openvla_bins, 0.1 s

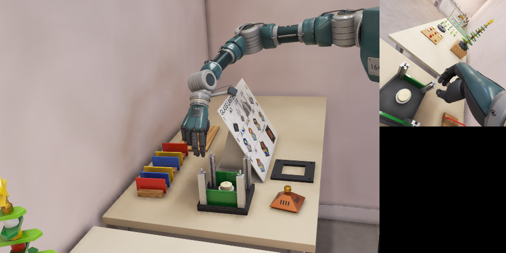R 37 75 1239, 6 95 30, -27 30 -91, 15, tips 15 32 125, 23 61 125, 6 61 125, -10 40 66, -21 39 59. Base. Camera 714, -9 -93 -36

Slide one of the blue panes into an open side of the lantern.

128 128 128 128 128 128 39 128 128 128 128 128 128 128 128 128 128 128 128 128 128 128 134 113 128
